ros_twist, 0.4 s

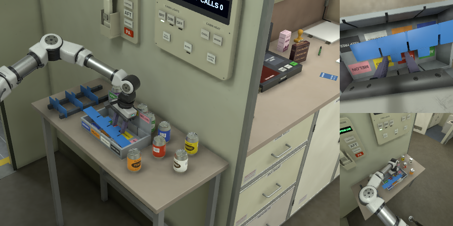R 734 -133 36, -18 15 -97, -18 97 18, 44. Base. Camera 5 -1488 1152, 49 67 -56, 82 -57 4

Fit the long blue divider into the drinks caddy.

twist: {linear: {x: -0.001, y: 0.002, z: -0.009}, angular: {x: 0.00, y: 0.00, z: 0.00}}
gripper: {position: 0.018}
cmd_vel: {linear: {x: 0.000, y: 0.000}, angular: {z: 0.000}}
